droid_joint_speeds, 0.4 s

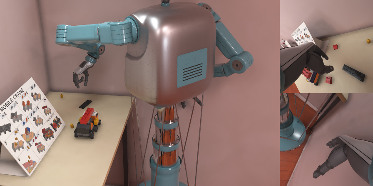R joints -51 14 -4 123 -2 -52 -10, 93 -275 -12, -28 -30 -91, 87 33 -38, 96, tips 15 -12 123, 21 106 124, 4 106 125. L joints 84 31 -115 96 -112 98 -15, 422 258 149, 0 0 -100, 5 -100 0, 16, tips 15 -25 125, 15 -69 125, 6 -44 74. Torso joints 435. Base. Camera -1194 1030 982, 72 -52 -45, -59 -81 -1

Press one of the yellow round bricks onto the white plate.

[0.00, 0.00, 0.00, 0.00, 0.00, 0.00, 0.00, 0.00, 0.000, 0.000, 0.000, 0.000, 0.000, 0.000, 0.000, 0.000, 0.000, 0.02, 0.07, -0.32, -0.37, -0.74, -0.97, -1.31, 0.83, 0.000, 0.000, 0.000, 0.000, 0.000, 0.000, 0.000, 0.000, 0.000, 0.000, 0.000, 0.000, 0.000]
